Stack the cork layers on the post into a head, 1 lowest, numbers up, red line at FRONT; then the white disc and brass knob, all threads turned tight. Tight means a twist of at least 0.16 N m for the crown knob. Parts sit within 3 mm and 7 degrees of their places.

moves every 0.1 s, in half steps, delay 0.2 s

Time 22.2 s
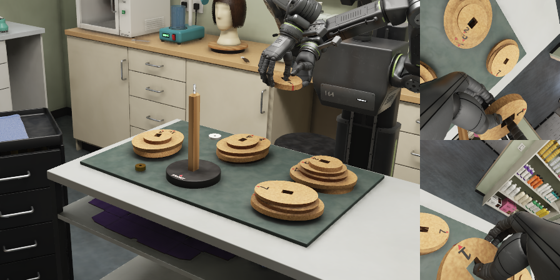C522 R547601625505600503417506445040t513512605i517565606m503565606r489562602l477561592e557559713 L559603638440497420496400507008t513471604i518449605m503452605r489454602l477454592e647554653

R499470506i500502500 L499498502
R495460511l500503500 L494498501500502500500
R487454532499496502500l500502500 L480500502500512500500t499486495m500505497
R476452558499492502500e475470555 L458500502500522500500
R462456592499486502500e455460595 L423500502500540500500e482524479
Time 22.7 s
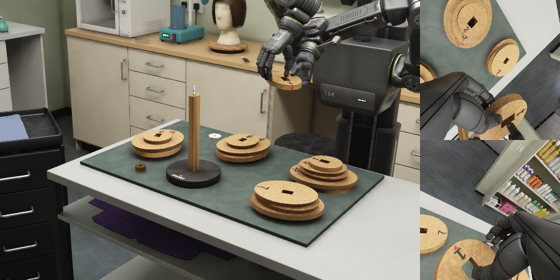C522 R546595627504600503417505445046t513510605i518568606m503568606r489569602l477570592e557558715 L558603637438497421496400507008t513471604i518449605m503452605r489454602l477454592e647554653

R449462619499482502500e439460624 L391498500497556501500e472536473
R442480638499480502500e427470643 L365500501497570501500e461550464
R438500645499478502500e423486653 L347500499496578502500e449566461
R440530642499478502500 L338500498498584503500e436580460
R445556638499478502500e407540645 L336500494498584503500
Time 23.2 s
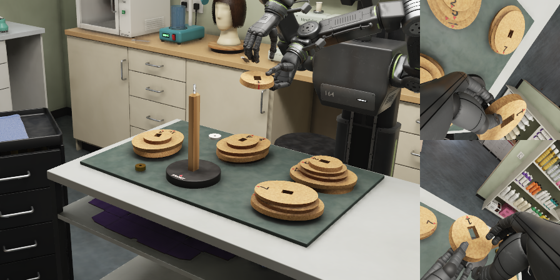C522 R536589649502600502424503436046t513510605i518568606m503568606r489569602l477570592e545551739 L536603638414497449498400508008t513471604i518449605m503452605r489454602l477454592e641562648

R449584631499478502500e392576635 L348498494497578505500
R450600625499478502500e396598628 L367496494499568506500
R455602613499478502500e409610615 L402496495499552506500
R461594600499480502500e426612603 L434498496500538507500t498486495m501505498
R475572578499484502500e448594579 L468500499
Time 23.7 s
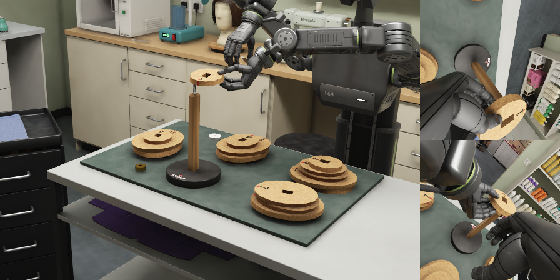C522 R524605674501600500434501425046t513510605i518568606m503568606r489569602l477570592e526564767 L506603638400497496503400508008t513471604i518449605m503452605r489454602l477454592e624582643

R484552556
R492530532502494501500
hold
L503498499500500500500
hold
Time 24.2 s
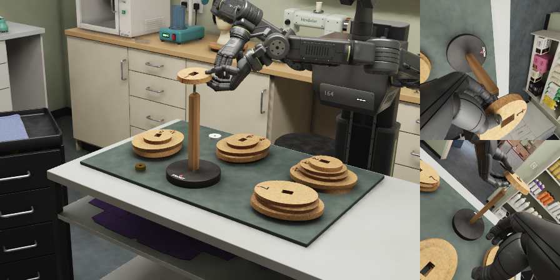C522 R520615685500600500440500420046t513510605i518568606m503568606r489569602l477570592e519577779 L501603638400494506506400508008t513471604i518449605m503452605r489454602l477454592e620588643

hold
hold
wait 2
R504498500 L506500499
R506498499 L507500500
Lt497486495
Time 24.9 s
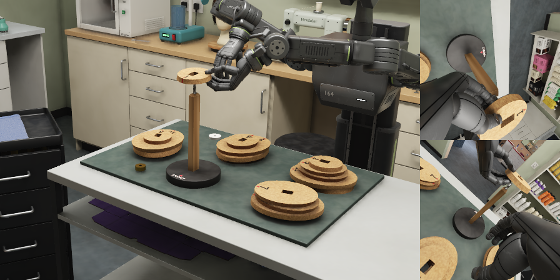C522 R520616685500600500440500420046t513510605i518568606m503568606r489569602l477570592e519577779 L501603638400495506506400508008t513471604i518449605m503452605r489454602l477454592e620588644

hold
hold
hold
L504502498496502502500
L505510496492502502500
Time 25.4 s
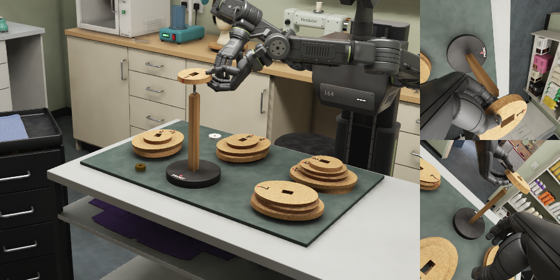C522 R520616685500600500440500420046t513510605i518568606m503568606r489569602l477570592e519577779 L501603638400495506506400508008t512471604i518449605m503452605r489454602l477454592e620588643

L506522494489504503500
L507532493487502501500
L506540494489502503500
L505542496492502502500
L503538499
